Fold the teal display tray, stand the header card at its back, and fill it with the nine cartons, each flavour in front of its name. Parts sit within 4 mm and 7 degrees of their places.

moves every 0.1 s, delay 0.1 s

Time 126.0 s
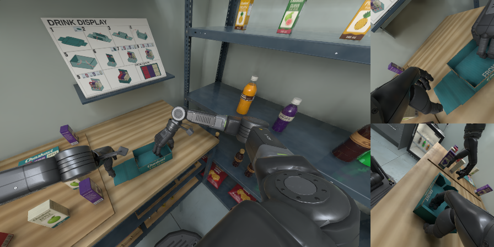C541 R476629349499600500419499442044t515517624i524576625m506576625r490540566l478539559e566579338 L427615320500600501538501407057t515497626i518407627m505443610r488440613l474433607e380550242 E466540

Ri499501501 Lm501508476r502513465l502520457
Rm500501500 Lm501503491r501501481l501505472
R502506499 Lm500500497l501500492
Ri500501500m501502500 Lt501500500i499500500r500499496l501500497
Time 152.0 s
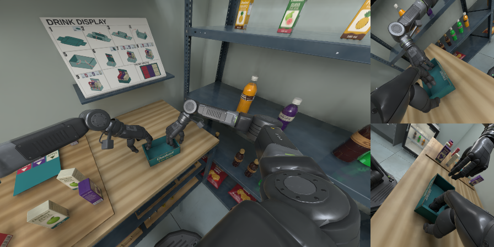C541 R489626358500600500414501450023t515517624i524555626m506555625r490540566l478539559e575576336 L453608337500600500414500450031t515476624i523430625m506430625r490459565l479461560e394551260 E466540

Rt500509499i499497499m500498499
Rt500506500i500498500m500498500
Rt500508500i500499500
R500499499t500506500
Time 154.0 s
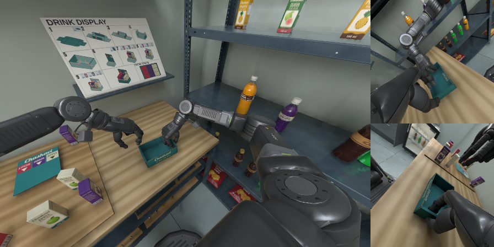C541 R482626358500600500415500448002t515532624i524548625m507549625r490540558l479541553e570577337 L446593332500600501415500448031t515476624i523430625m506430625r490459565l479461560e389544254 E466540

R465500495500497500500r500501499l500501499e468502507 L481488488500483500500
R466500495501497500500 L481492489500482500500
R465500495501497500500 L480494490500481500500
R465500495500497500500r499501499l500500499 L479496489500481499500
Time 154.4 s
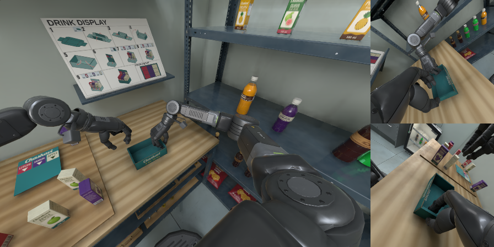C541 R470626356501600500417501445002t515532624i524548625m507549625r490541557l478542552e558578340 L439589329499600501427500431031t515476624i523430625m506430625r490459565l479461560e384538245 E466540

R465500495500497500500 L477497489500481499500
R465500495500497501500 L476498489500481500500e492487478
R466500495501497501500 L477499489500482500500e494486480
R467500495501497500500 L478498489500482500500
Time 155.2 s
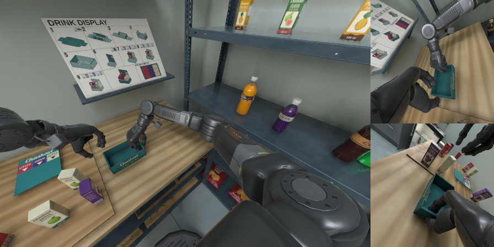C541 R441626353501600500422501437002t515532624i524548625m507549625r490542556l478542551e529578340 L419588320500600501477501403031t515476624i523430625m506430625r490459565l479461560e378529228 E466540

R495500499500499501500t503515496i497494498r500501499 L479498490500482501500
L478498490499481500500
L478498489500481500500e499495488
L478499489500481500500e499495488
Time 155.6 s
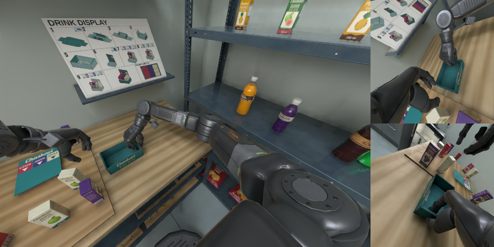C541 R439626353500600500423500436002t516532624i523548625m507549625r490543556l478542551e525578339 L410588316500600500504500400031t515476624i523430625m506430625r490459565l479461560e376527222 E466540

L480499490500482500500e499496490
L481499491499484500500
L484498493499487501500
L489499494500490501500
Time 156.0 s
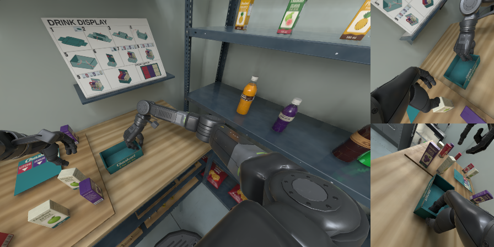C541 R439626353500600500423500436002t516532624i523548625m507549625r490543556l478542551e525578339 L401588312500600500528500404031t515476624i523430625m506430625r490459565l479461560e376526217 E466540

L493499496500493500500
L496499497500496500500
hold
L500499499
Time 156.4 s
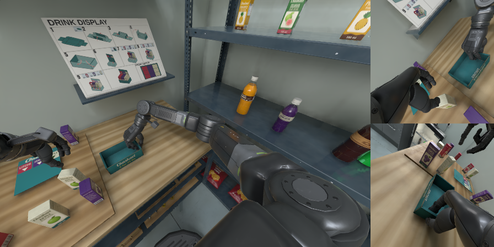C541 R439626353500600500423500436002t516532624i523548625m507549625r490543556l478542551e525578339 L398588311500600501536500407031t515476624i523430625m506430625r490459565l479461560e375526216 E466540

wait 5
L502499500
hold
L502499500
hold
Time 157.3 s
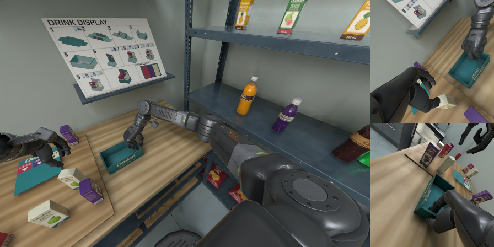C541 R439626353500600500423500436002t516532624i523548625m507549625r490543556l478542551e525578339 L398588311500600500536500407031t515476624i523430625m506430625r490459565l479461560e375526216 E466540

hold
R501499500t502513496i499495498m499495498
R501498500t501505498i500498499m499498499
R501494500t500499500i500501500m500501500
R501489500t500499500
R501477500t500499500i500504501m501502500e503488504
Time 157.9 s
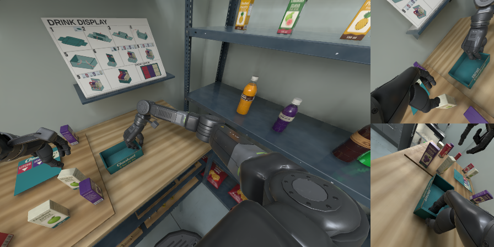C541 R439626353501600500423500436003t516531624i524548625m506549625r490543556l478542551e526578339 L398588311500600500536500407031t515476624i523430625m506430625r490459565l479461560e376526216 E466540

R502467500t501499500i501507502m500503500e503483506
R505461503t501497500i501507501m500505500r500500501
R511463509t501491499i502521499m500515500r500499502l500499501
R521469520500497500500t500489500i501521500m500517501r500498506l501498505
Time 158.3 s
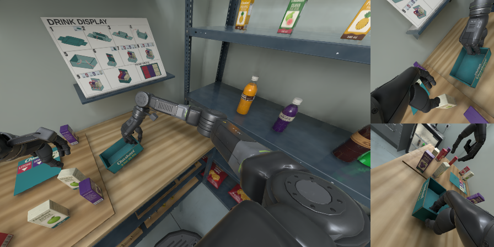C541 R440614353500600500423500436009t516528624i523550626m507553625r490543556l478542551e527572341 L398587310500600500536500407031t515476624i523430625m506430625r490459565l479461560e376525215 E466540

R531477531500495500500t499493500i500516499r500499504l500499504
R537486538500494500500t499499500r500499506l501499506
R539489539500494500500t500503500r500499505
R539491539500494499500t500504500r500499505l501499504
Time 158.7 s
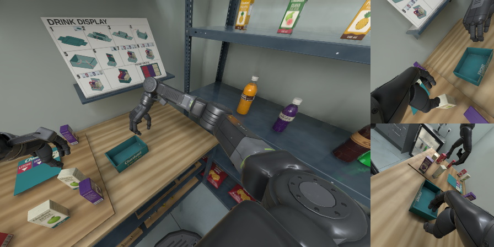C541 R451604365500600500427500432036t515519624i524570626m507569626r490541561l478540555e530566343 L398587310500600500536500407031t515476624i523430625m506430625r490459565l479461560e376525215 E466540

R535491535500494500500t500504500r500500502l500500502
R530492530500495500500r500500501
R525494524501496499500t500501500l500500501
R517496516501497499500
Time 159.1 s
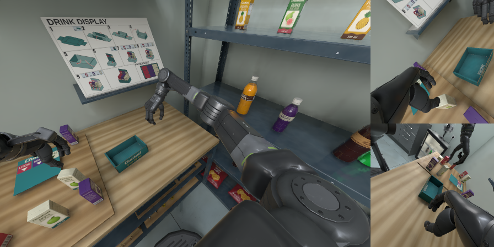C541 R465601380499600500432499426032t515523624i524570626m507570626r490540566l478539559e530561344 L398587310500600500536500407031t515476624i523430625m506430625r490459565l479461560e375525215 E466540

R511497510
R506498505
hold
R501499499
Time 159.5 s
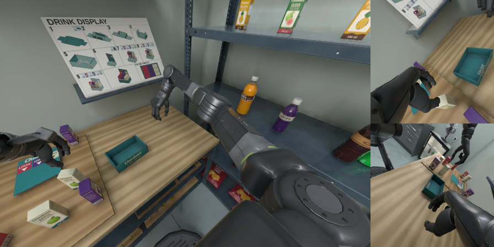C541 R470600385500600500434500425031t515524624i524570626m507570626r490540566l478539560e527557344 L398587310500600500536500407031t515476624i523430625m506430625r490459565l479461560e376525215 E466540

hold
hold
Lt500501500i500498501
Lt500508501i499489502m500507496
Lt499521502i496477502m499522478
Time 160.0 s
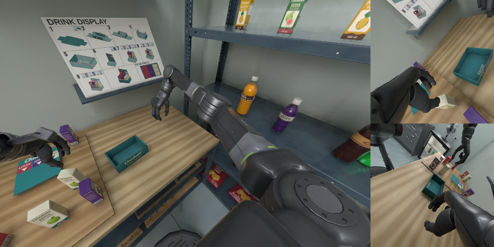C541 R470600385500600501434501425031t515524624i524570626m507570626r490540566l478539560e526557344 L398587310500600500536500407031t515476624i523430625m506430625r490459565l479461560e376525215 E466540

Lt500529500i496470499m499523463
Lt500528497i494475496m500517458
Li495487496m501506473
Lm501501487
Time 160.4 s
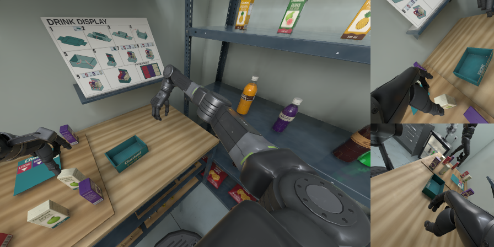C541 R470600385500600501434501425031t515524624i524570626m507570626r490540566l478539560e526557344 L398587310500600500536500407062t515504625i519399626m505455589r490459565l479461560e376525215 E466540

Lm501500495
Lm500500497
hold
hold
hold
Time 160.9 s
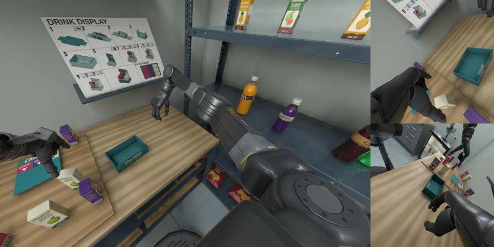C541 R470600385500600501434501425031t515524624i524570626m507570626r490540566l478539560e526557344 L398587310500600500536500407070t515512623i515399625m506456575r490459565l479461560e376525215 E466540

B498505495
B495514484
B491526471
B487537460
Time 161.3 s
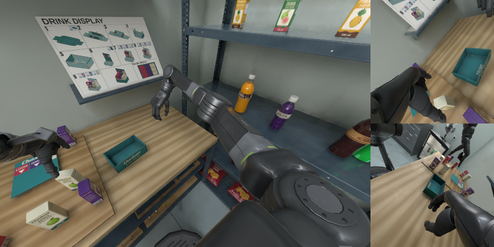C541 R470600385500600500434500425031t515524624i524570626m507570626r490540566l478539560e525557344 L398587310500600500536500407070t515512623i515399625m506456575r490459565l479461560e375525213 E466540

B484547450
B482554442
B481559436
B480560434
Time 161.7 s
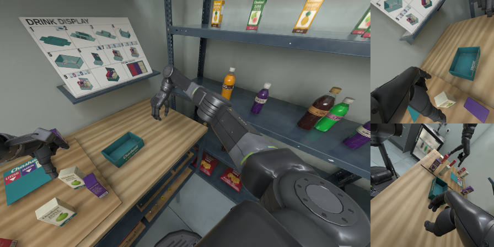C541 R470599385500600501434501425031t515524624i524570626m507570626r490540566l478539560e526557344 L398587310500600501536501407070t515512623i515399625m506456575r490459565l479461560e375526214 E466540

B481559435
B482556439
B484550445
B486543454
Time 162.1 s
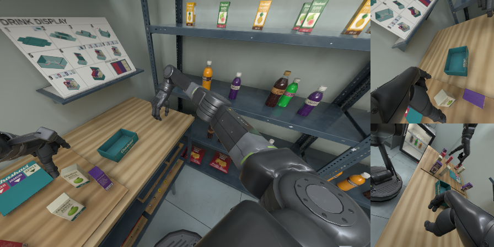C541 R470600386500600501434501425031t515524624i524570626m507570626r490540566l478539560e525557347 L398587311500600500536500407070t515512623i515399625m506456575r490459565l479461560e378525216 E466540

B489533464
B492522475
B496510489
hold
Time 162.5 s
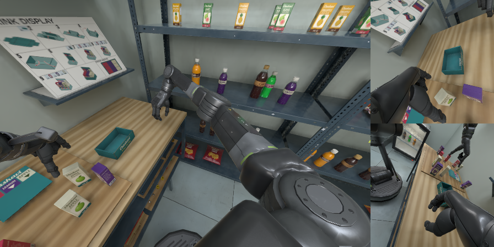C541 R471599386500600501434501425031t515524624i524570626m507570626r490540566l478539560e527557346 L399588311500600501536501407070t515512623i515399625m506456575r490459565l479461560e377525217 E466540

hold
hold
hold
hold
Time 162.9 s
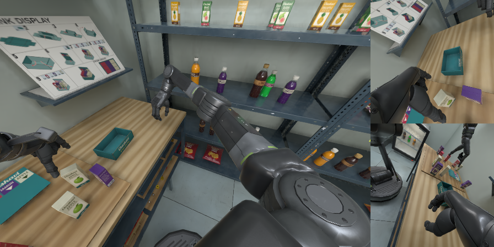C541 R470600385500600500434500425031t515524624i524570626m507570626r490540566l478539560e526557343 L398587310500600500536500407070t515512623i515399625m506456575r490459565l479461560e375525215 E466540

hold
hold
hold
hold
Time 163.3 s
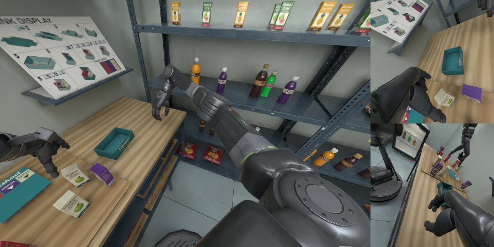C541 R470600385500600501434501425031t515524624i524570626m507570626r490540566l478539560e527557344 L398587310500600501536501407070t515512623i515399625m506456575r490459565l479461560e376525215 E466540

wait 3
E501500
E513501
E538502
E571504
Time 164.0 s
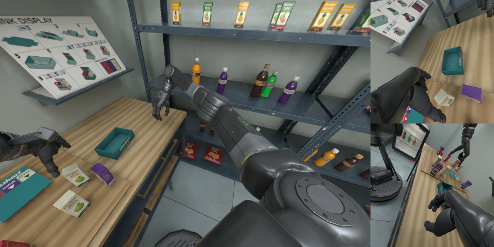C541 R471600386500600501434501425031t515524624i524570626m507570626r490540566l478539560e527557344 L399587311500600500536500407070t515512623i515399625m506456575r490459565l479461560e375525216 E466540

E603505
E628506
E642507
E646508
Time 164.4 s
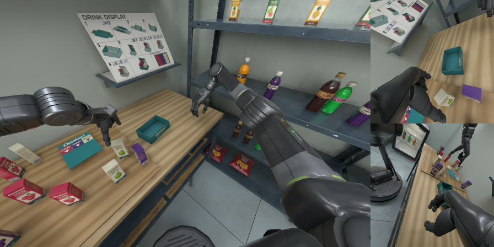C542 R532599385500600500410501456031t515524624i524570626m507570626r490540566l478539560e568557325 L437587344500600500497500400070t515512623i515399625m506456575r490459565l479461560e379525265 E489541

E638507
E619506
E590505
E556503
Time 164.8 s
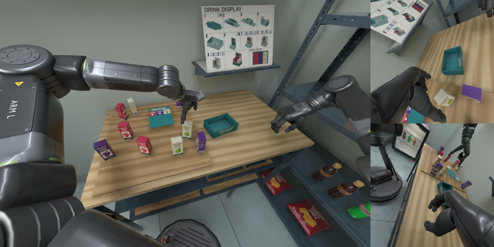C544 R614599340501600500401501514031t515524624i524570626m507570626r490540566l478539560e610556271 L512586360500600500441500419070t515512623i515399625m506456575r490459565l479461560e420524328 E523543

hold
hold
hold
hold
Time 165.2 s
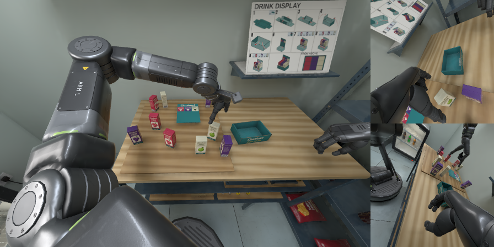C544 R633598317501600500406501533031t515524624i524570626m507570626r490540566l478539560e615556249 L536586356500600500427500432070t515512623i515399625m506456575r490459565l479461560e440524341 E534543

hold
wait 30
L493503509500499501500t500489502i499506501
L487508520501498502500t500484501i499511500
L479513531501496503500t500484498i500510500
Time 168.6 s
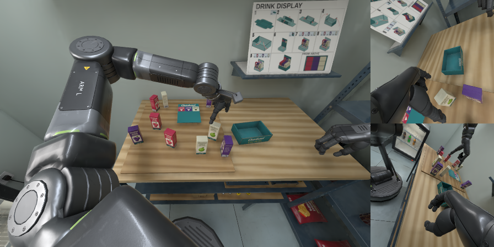C544 R633598316501600500406500533031t515524624i524570626m507570626r490540566l478539560e615556249 L536587357500600500427500432068t515510623i515399625m506456575r490459565l479461560e439525342 E535543

L475515539501495504500t500488493
L472518543501495504500t500489486i500506491e490509500
L472518544502495504500t501490485i501511483e492508500
L472518544502495505500t500496491i501510483e495509501
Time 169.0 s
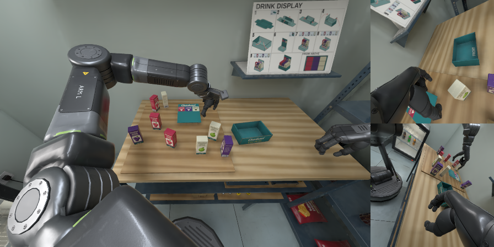C544 R633598316501600500406501533031t515524624i524570626m507570626r490540566l478539560e615556249 L526593372495600501431497427042t515490618i515411624m506457575r490459565l479461560e435529342 E535543

L472518543502494505500t500498495i500503492e498510502
L472517543502494505500t500499499i500499501e500509502
L472518543502495505500t501495498i500503501m500500498r500500499l500500499e503510503
L472518544502495504500t500499501i500502499m500500499r500500501l501500500e507509504
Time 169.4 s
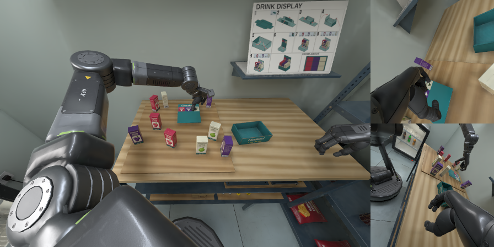C544 R633599316501600500406501533031t515524624i524570626m507570626r490540566l478539560e615556249 L516601389488599502437495423032t516485608i516421609m506457575r490459565l479461560e433533342 E535543

L472518544502495504500t500497500i501505497m500500498r500500499l500500499e509511505
L473517543502495504500t500502500i500499498m500500501r500500501l500500501e511512505
L473518543502495505500
L474519541502495505500
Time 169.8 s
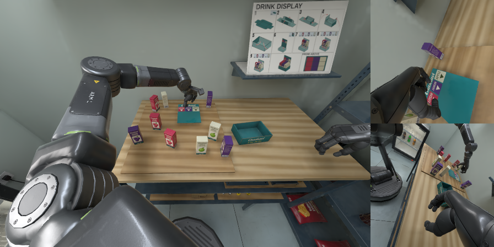C544 R633599316501600500406501533031t515524624i524570626m507570626r490540566l478539560e615556249 L504609407482598503443492418027t516482608i516424608m506456573r490459565l479461559e436537344 E535543

L477518537502495504500
L482519529502495503500
L487518520502496503500
L493515512
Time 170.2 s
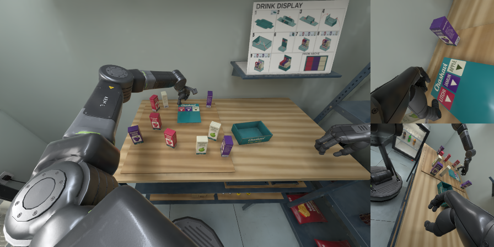C544 R633598316501600500406501533031t515524624i524570626m507570626r490540566l478539560e615556248 L493618425475597503451490414030t516484607i516422608m506456574r490459566l478461560e443544346 E535543

L497511505501499501500
L499505501501499501500
hold
L500498499
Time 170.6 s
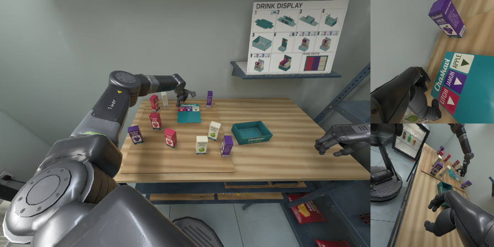C544 R633598316501600500406501533031t515524624i524570626m507570626r490540566l478539560e615556248 L490623429473596503453489413030t516484607i516422608m506456574r490459566l478461560e447548346 E535543

hold
hold
L501507498
L501515498500501500500
L501515498
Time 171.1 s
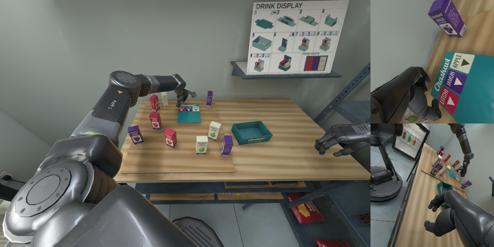C544 R633598316501600500406501533031t515524624i524570626m507570626r490540566l478539560e615556248 L490624429472596503453490412030t516484607i516422608m506456574r490459566l478461560e447549347 E535543

L501510498500501500500
L502503498500507500500
L503500497500513500500e497501499
L503500496501516500500
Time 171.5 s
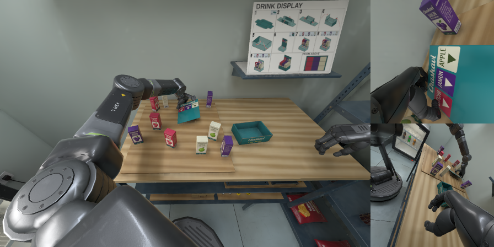C544 R633598316501600500406501533031t515524624i524570626m507570626r490540566l478539560e615556249 L491629429472596504449489415030t515484607i516422608m506456574r490459566l478461560e448552347 E535543

L503500496501517500500
L503500496500517500500
L503500495499515500500
L502498496496507502500
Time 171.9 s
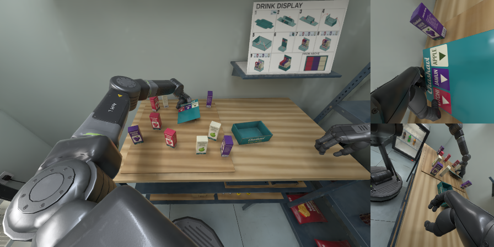C544 R633598316501600500406501533031t515524624i524570626m507570626r490540566l478539560e615556249 L492629428474596510433490427030t515484607i516422608m506456574r490459566l478461560e445553346 E535543

L502496497492498505500
L503494498490493507500
L503492497490491507500
L503490496492488503500
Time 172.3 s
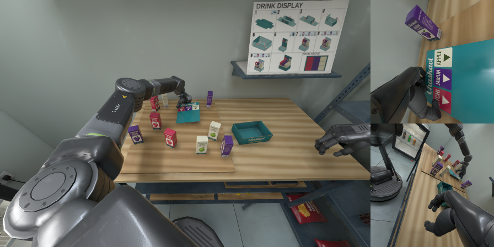C544 R633598316501600500406501533031t515524624i524570626m507570626r490540566l478539560e615556248 L493628427469595502430479432030t516484607i516422608m506456574r490459566l478461560e452554347 E535543

L503488495495485500500
L502487495496484499500
L502487495496484498500
L503487495496484497500
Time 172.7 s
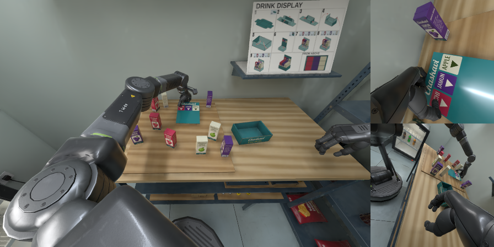C544 R633598316501600500406501533031t515524624i524570626m507570626r490540566l478539560e615556248 L494625426468594489443471423030t516484607i516422608m506456574r490459566l478461560e458553347 E535543

L503487494498485497500
L503487494499486497500
L501486494499486497500e498489501
L502486494498485496500e500489500
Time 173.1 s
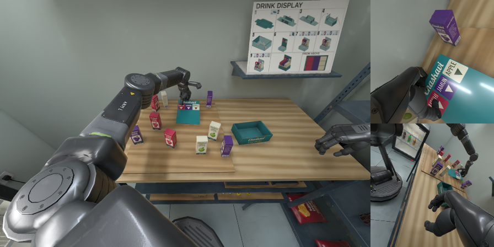C544 R633598316501600500406501533031t515524624i524570626m507570626r490540566l478539560e615556248 L496620423476595478462470413030t516484607i516422608m506456574r490459566l478461560e458550347 E535543

L503485493498485496500
L503482491499484496500
L503478488499482496500
L503475487499481495500
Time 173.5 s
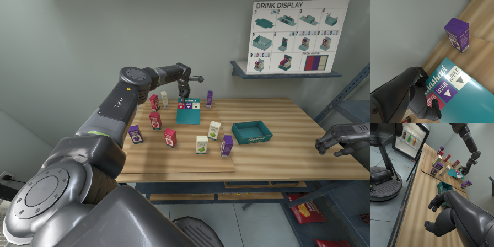C544 R633598316501600500406501533031t515524624i524570626m507570626r490540566l478539560e615556248 L497614421487595471480469407030t516484607i516422608m506456574r490459566l478461560e456545347 E535543

L504474486499482495500i500500499
L502476485500489497500
L501478483
L500479481e488484497
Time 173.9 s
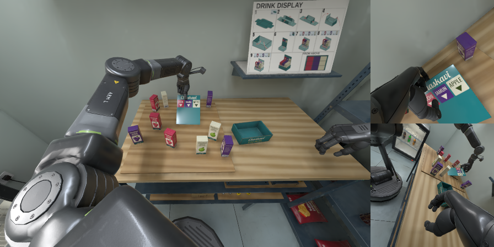C544 R633598316501600500406501533031t515524624i524570626m507570626r490540566l478539560e615556248 L499604416500595469500469405031t516484607i516422607m506456574r490459566l478461560e449538346 E535543

L500480482e489485496
L500486488
hold
hold
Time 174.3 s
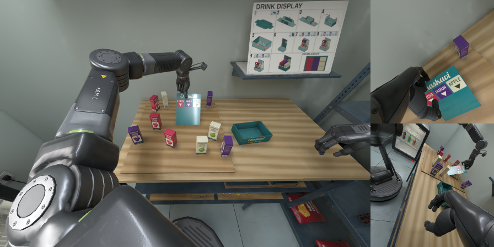C544 R633599316501600500406501533031t515524624i524570626m507570626r490540566l478539560e615556249 L499597410501595470500470405031t516484607i516422607m506456574r490459566l478461560e444532344 E535543

Li500500501
hold
L500497497t501496499i501505500
L500495495
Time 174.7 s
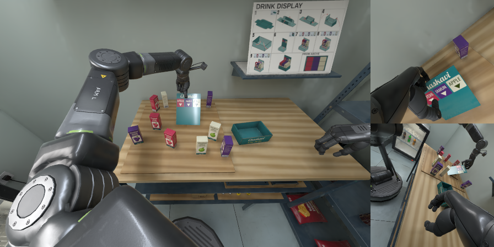C544 R633599316501600500406501533031t515524624i524570626m507570626r490540566l478539560e615556248 L499597409500595469500469405031t516484607i516421608m506456574r490459566l478461560e444532344 E535543

L501494494t500495500
L501494493t500496500i500505500
L500494493i500505500
L500495493t500498500
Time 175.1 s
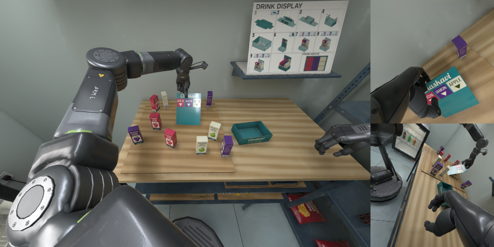C544 R633599316501600500406501533031t515524624i524570626m507570626r490540566l478539560e615556249 L500596408501595469500469405023t516479607i517427607m506456574r490459566l478461560e443531344 E535543

L500495493t500498500i500499500
L500495493i500499500
L500495493t501497500
L501494493t501497500
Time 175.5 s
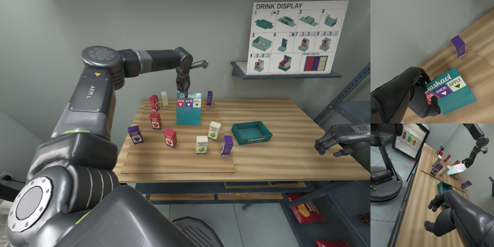C544 R633599316501600500406501533031t515524624i524570626m507570626r490540566l478539560e615556249 L500594406500595469500469405019t516477607i517429608m506457574r490459566l478461560e441530343 E535543

L501495492t501496500
L500496490
L500497489
L500498488t500499500
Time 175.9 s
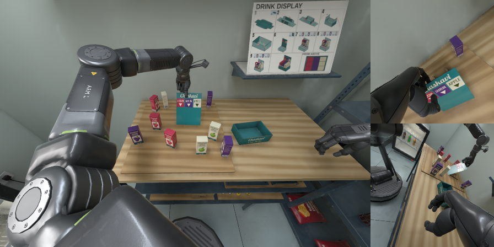C544 R633599316501600500406501533031t515524624i524570626m507570626r490540566l478539560e615556249 L500592403501595470500470405016t517473607i517428608m506456574r490459566l478461560e439529343 E535543

L500499488t500499500
L500500487t500499500
L500502489t500502500
Lt500500499i500503499m500500501r500500499l500500499
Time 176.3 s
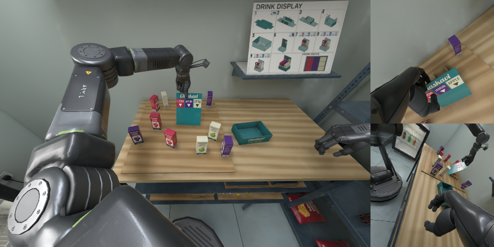C544 R633599316501600500406501533031t515524624i524570626m507570626r490540566l478539560e615556249 L500591399501595470500470405014t517471607i517428608m506456573r490459566l478461560e437528342 E535543

Lt500497498i501507498m500500498r500500497l501500497
Lt501492497i502509497m500500497
Li501508497m500500497r500500497l501499497
L501504496t501494498i501507498m500500497r500500497l501499497
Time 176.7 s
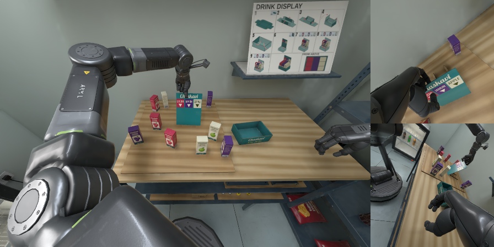C544 R633599316501600500406501533031t515524624i524570626m507570626r490540566l478539560e615556249 L500590398501596470500470404012t517470605i517432607m506456571r490459564l479461558e436528342 E535543

Lm500500497
Lt500497499i501505499m500500497r500500497l500500498
Lt500497500i501504500m500499498r500500497l500500498
Lt500496500i501504500l500500498
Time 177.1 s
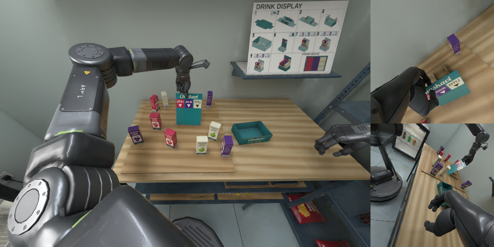C544 R633599316501600500406501533031t515524624i524570626m507570626r490540566l478539560e615556249 L500591398500595470500470405000t518463603i519440605m506457564r490459560l479460555e436528342 E535543

Lt500496500i500504500m500499500r500499497l500499498
Lt500496499i500504499m500499500l500499498
Lt500496499i500504499
Lt501495498i501505499r499499499l500499499
